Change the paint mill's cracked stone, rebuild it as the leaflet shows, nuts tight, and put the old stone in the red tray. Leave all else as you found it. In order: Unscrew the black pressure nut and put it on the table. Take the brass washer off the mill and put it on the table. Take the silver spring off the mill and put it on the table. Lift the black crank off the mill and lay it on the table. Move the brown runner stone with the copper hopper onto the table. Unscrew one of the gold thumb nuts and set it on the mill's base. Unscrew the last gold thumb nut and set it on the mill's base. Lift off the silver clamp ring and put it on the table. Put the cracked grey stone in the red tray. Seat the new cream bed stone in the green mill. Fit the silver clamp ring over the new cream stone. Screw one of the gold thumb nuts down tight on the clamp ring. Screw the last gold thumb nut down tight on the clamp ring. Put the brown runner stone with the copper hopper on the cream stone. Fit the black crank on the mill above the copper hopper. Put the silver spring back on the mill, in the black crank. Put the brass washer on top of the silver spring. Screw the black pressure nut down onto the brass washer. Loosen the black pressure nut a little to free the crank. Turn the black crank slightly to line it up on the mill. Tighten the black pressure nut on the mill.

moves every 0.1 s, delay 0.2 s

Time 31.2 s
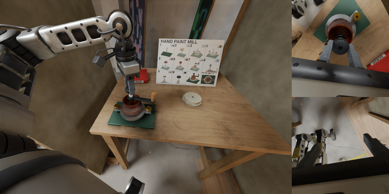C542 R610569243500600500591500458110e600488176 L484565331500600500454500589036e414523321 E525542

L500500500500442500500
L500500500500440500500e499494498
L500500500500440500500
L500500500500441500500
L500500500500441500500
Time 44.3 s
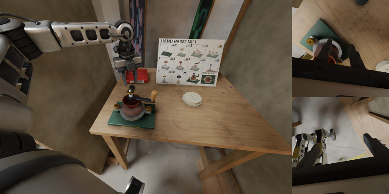C542 R610569243500600500591500458110e600488176 L481569349500600501590499543042e414516320 E525542

L504485468499509500500
L503490479499506500500
L502494488499503500500e500494498
hold
hold
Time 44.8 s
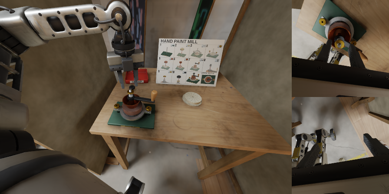C542 R610569243500600500591500458110e600488176 L484560331500600501596500527042e413512318 E525542

hold
hold
hold
L500506499499501500500
L500513499
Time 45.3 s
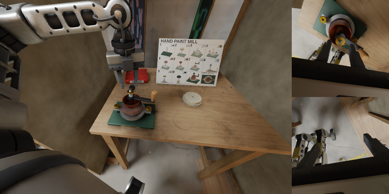C542 R610569243500600500591500458110e599488176 L484559331500600501596500526042e413512318 E525542

L500516500
L500515500
L500510500
L500506500
hold
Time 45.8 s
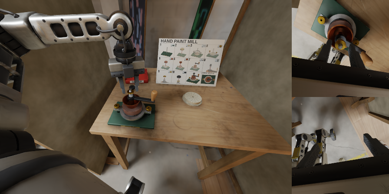C542 R610569243500600500591500458110e599488176 L484566331500600500597500526042e413515318 E525542

hold
L500500500500500500480
hold
hold
hold
